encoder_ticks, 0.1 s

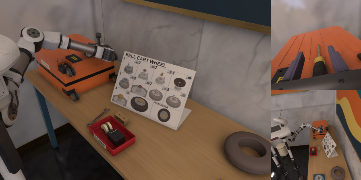R joints -21 114 120 85 137 108 -118, 905 52 265, 47 88 -7, 88 -47 0, 52. Torso joints 563. Base. Camera -142 -635 745, 79 28 -55, 33 -94 0
1803,3347,3411,3015,3607,3279,710,52,563,0,0,2048

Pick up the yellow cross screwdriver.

1807,3316,3427,3020,3624,3280,682,52,563,0,0,2048
